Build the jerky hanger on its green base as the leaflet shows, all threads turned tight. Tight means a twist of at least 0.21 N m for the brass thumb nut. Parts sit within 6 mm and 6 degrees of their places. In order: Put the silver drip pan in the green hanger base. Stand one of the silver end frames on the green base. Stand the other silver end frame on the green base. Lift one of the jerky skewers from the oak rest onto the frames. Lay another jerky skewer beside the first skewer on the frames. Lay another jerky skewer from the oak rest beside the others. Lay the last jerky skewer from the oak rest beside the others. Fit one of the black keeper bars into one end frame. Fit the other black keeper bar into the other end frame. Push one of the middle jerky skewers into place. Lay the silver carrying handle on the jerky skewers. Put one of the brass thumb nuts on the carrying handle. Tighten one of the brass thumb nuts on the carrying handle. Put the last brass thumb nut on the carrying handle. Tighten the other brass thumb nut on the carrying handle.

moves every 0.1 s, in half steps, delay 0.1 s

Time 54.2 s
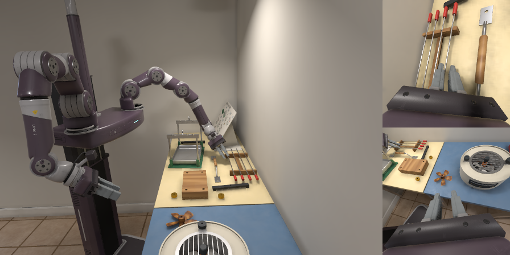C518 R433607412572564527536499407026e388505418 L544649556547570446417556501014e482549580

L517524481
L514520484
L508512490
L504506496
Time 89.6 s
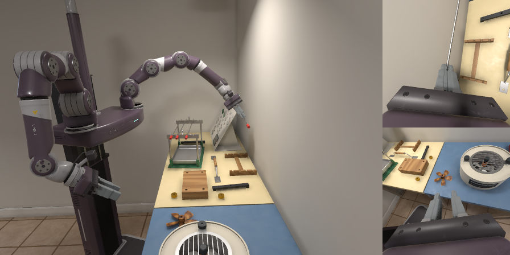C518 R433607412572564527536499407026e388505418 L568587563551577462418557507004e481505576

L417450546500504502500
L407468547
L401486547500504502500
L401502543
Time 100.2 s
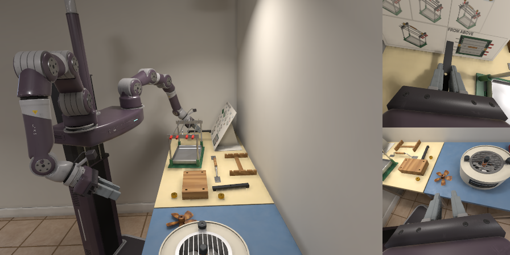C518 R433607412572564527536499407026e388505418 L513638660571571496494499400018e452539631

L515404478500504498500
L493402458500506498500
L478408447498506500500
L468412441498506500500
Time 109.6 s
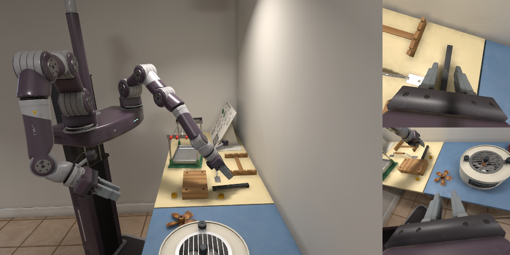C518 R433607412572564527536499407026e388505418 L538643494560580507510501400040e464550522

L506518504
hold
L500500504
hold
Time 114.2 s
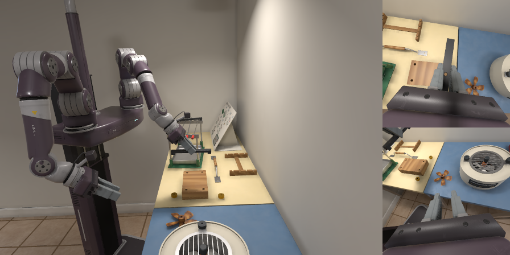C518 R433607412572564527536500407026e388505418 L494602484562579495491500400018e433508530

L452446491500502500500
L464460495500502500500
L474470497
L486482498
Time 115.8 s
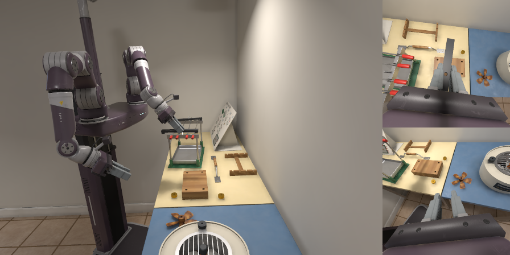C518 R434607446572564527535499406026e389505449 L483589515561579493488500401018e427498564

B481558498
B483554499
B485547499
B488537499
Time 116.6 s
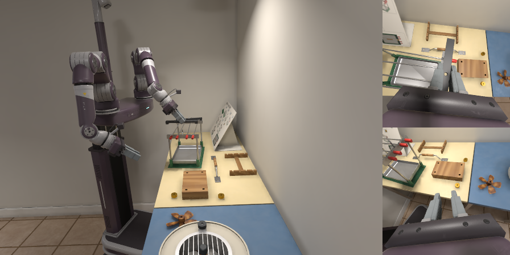C518 R434607483572564526535499406026e389505489 L483589552561579493488500401018e428499603

hold
hold
hold
hold
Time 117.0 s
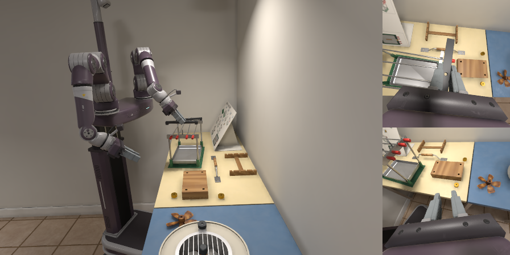C518 R434607481572564526535500406026e389505488 L483589550561579493488501401018e428499603

hold
hold
hold
hold
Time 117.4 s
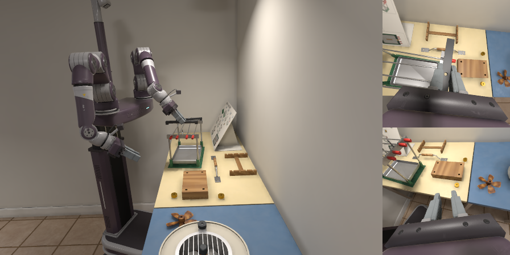C518 R434607482572564526535499406026e389505489 L483589550561579493488501401018e428499603

L498510504
L496522502
Re500500502 L496526500e505510480
L496526500e507510482
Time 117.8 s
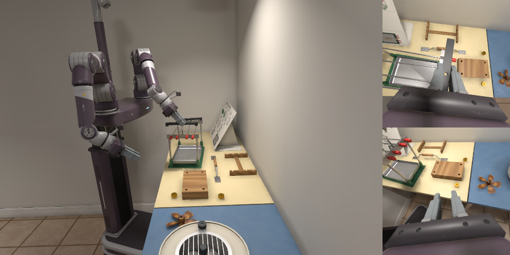C518 R434607482572564526535499406026e389505489 L483592550561579493488501401018e429500602

L498520500e506510488
L498514502e504508492
L498506504498498500500e504502494
Le502500498
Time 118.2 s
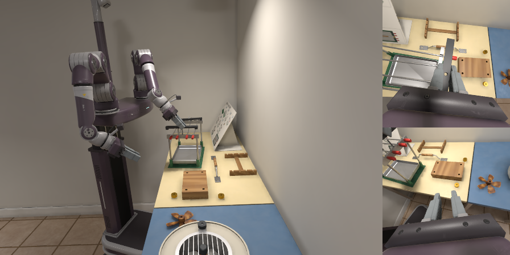C518 R434607482572564526535499406026e389505489 L483596550561579493488501401018e430502599

L500498502500500500500
L500498502
hold
hold
L500500506
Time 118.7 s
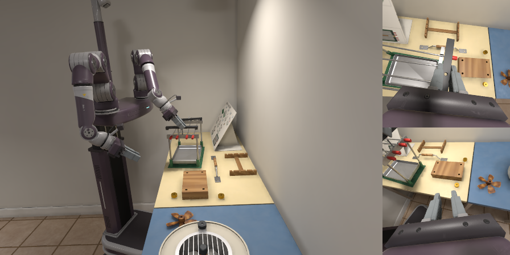C518 R434607482572564526535499406026e389505489 L483597550561579493489500401018e430502599

L500502510
L498504512
L498504512
L500502512
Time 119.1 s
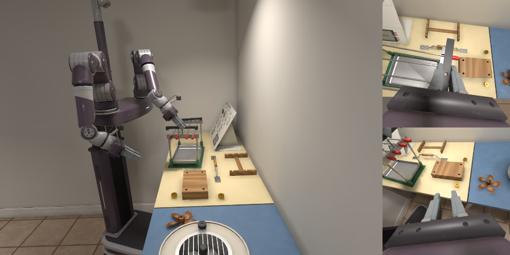C518 R434607482572564526535499406026e389505489 L483597551561579493488501401018e430502599

L500504512
L500504512500500502500
L500504512
L500504510
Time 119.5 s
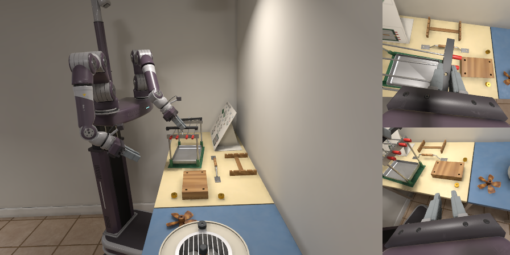C518 R434607482572564526535499406026e389505489 L483599553561579493488500401018e430502600

L500504506
L500504504
L500506502
L498506502
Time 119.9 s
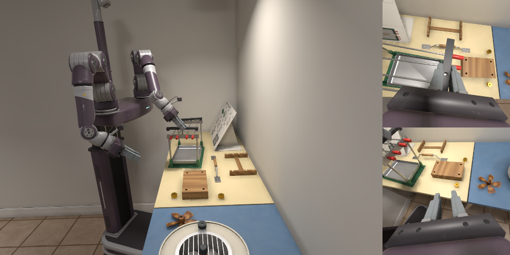C518 R434607482572564526535499406026e389505489 L483600554560579493489500401018e430503601

L498506502
L500504502
L500504502
L498504502
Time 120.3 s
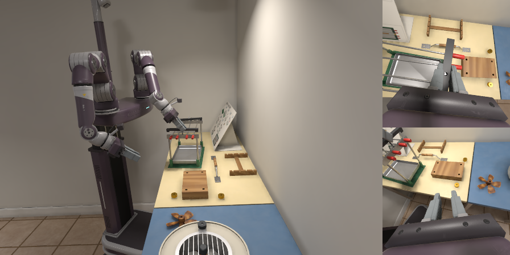C518 R434607482572564526535499406026e389505489 L483601554560579493489501401018e430504600

L498506504
L500508504
L500510502
L498510502
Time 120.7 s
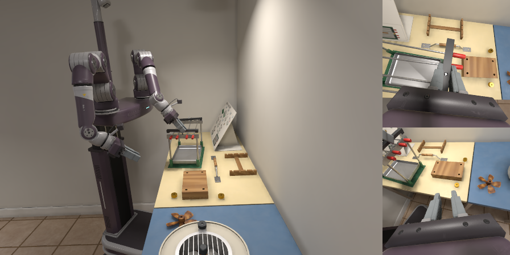C518 R434607482572564526535499406026e389505489 L483603554560579493489501401018e431505600

L498510502
L500510502
L500510502
L498510504
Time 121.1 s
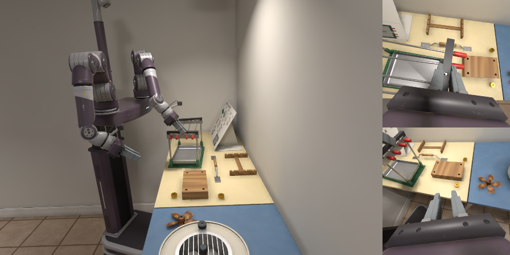C518 R434607482572564526535499406026e389505489 L483606554560579493488501401018e431507599

L498508504
L500506502
L500504502
hold
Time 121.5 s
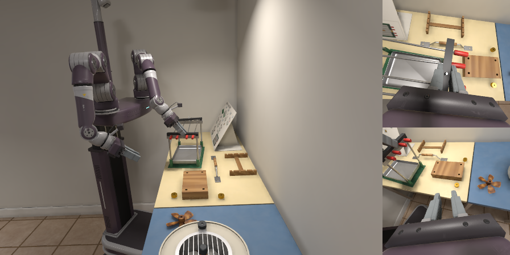C518 R434607482572564526535499406026e389505489 L483608554561579493489500401018e431508598

hold
L500498502500500500500
hold
hold
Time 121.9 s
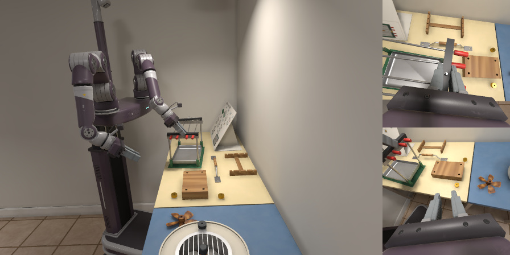C518 R434607482572564526535499406026e389505489 L483608554561579493488500401018e431508598

hold
L500498502500500500513
hold
hold
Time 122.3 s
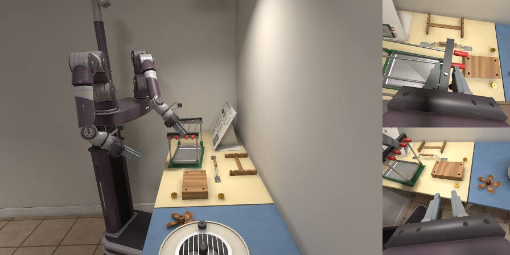C518 R434607482572564526535499406026e389505489 L484608554561579493489501401031e431508598

L494488504
L486470505
L484448503498506500500
L486430501498514500500
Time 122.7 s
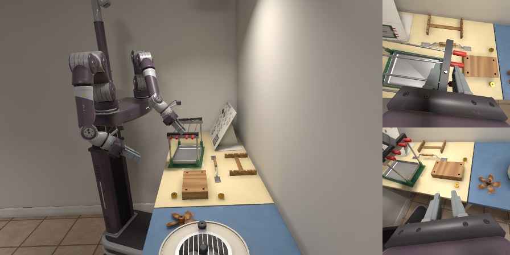C518 R435607482572564526535500406026e389505489 L482603554561579493488500401031e430506599

L506434494498524500500
L531452485498532498500
L547470480498536498500
L551484480498538498500
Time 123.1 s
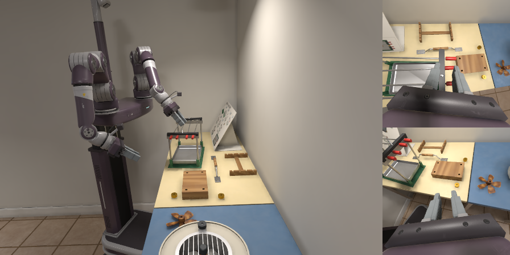C518 R434607482572564526535499406026e389505489 L485591552559578479469499405031e429497606

L549494484498538498500
L546498488496536498484
L544500492496536498500e530508509
L542500496496538498500e528512509
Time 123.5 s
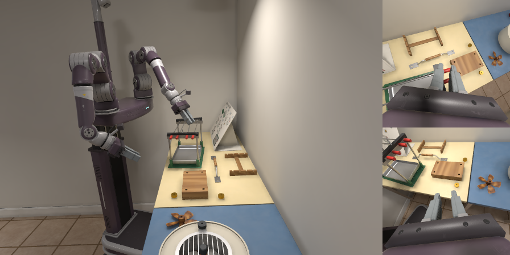C518 R434607482572564526535499406026e389505489 L496590548552577463444498417015e434497609

L540502500496538498500
L538504506496536498500
L537500513496536496500
L531502519496538496500e529526519
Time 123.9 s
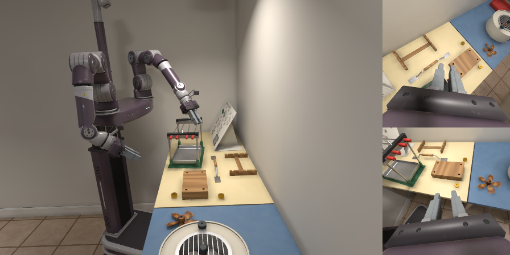C518 R435607482572564526535499406026e389505489 L505591548540576448423497436015e440503612

L527500527496538498500e537510515
L523500533496536498500e539506514
Re500500502 L516500539496536498500e539500516
L508498546496536496500
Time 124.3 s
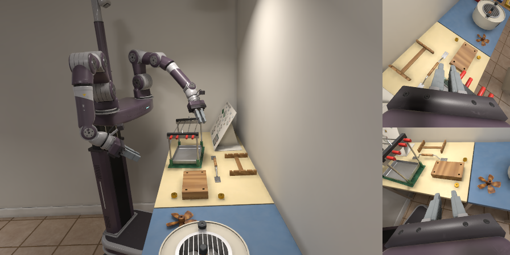C518 R435607482572564526535499406026e389505489 L510592553525574437408497460015e447506616

L500500552496538498500
L492500554498538498500
L486498559498536498500
L481498565498536498500
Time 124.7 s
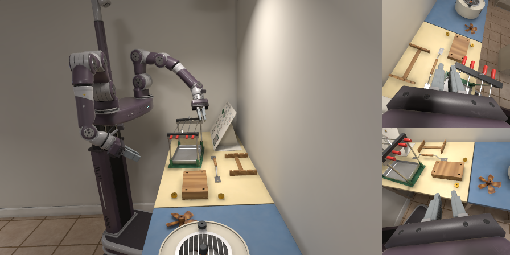C518 R435607482572564526535499406026e389505489 L510592564508572431401499487015e453507621

L473498579498530498500
L466500591498520500500
L458502598500512502500
L452504598
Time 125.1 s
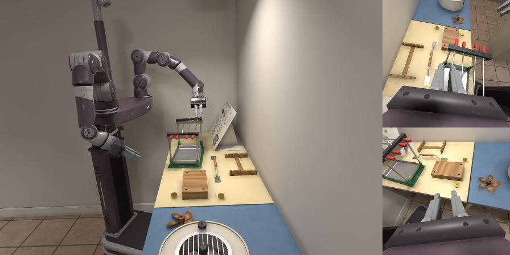C518 R435607482572564526535499406026e389505489 L504592582496570429400501506015e455506628

L448514590
L445524576
L454532544
L468540507
